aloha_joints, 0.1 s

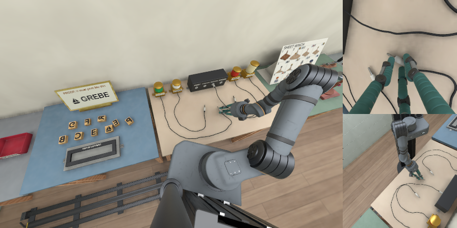R joints 63 -52 51 129 -44 -35 -140, 516 -91 23, 37 34 -86, 25 -93 -26, 25. Torso joints 802. Base. Camera 2 184 796, 45 11 -89, 24 -97 0
[1.094, -0.900, 0.894, 2.255, -0.773, -0.618, -2.445, 0.20, 0.802, 0.000, 0.000, 0.000]

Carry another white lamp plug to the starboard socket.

[1.095, -0.904, 0.902, 2.251, -0.761, -0.622, -2.451, 0.00, 0.802, 0.000, 0.000, 0.000]
